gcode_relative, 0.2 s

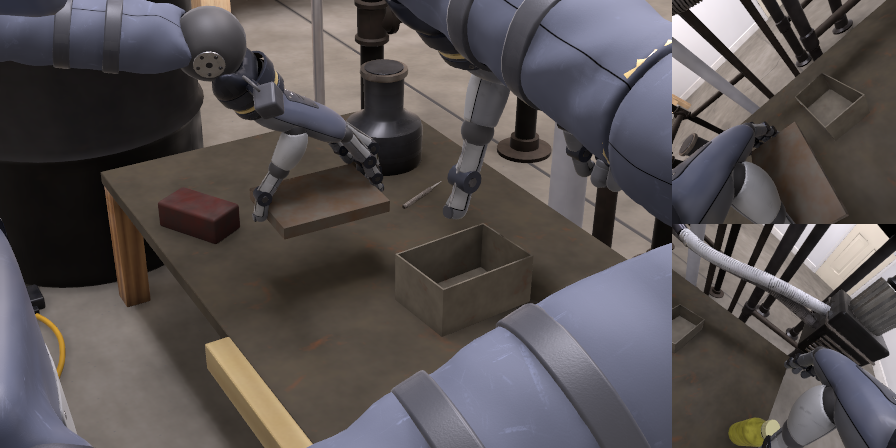R 493 51 308, 0 0 -100, 100 0 0, 96, tips 15 -12 123, 21 106 124, 4 106 125, -13 107 122, -28 104 102. L 523 444 101, 1 0 -100, -100 3 -1, 96, tips 16 21 118, 21 -115 118, 4 -115 120, -13 -115 117, -28 -106 101. Camera 46 -516 683, 40 77 -50, 88 -47 -2

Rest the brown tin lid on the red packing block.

T2 G91 G1 X-27.2 Y35.6 Z2.5 A-0.4 B0.0 C-4.1 S96.0
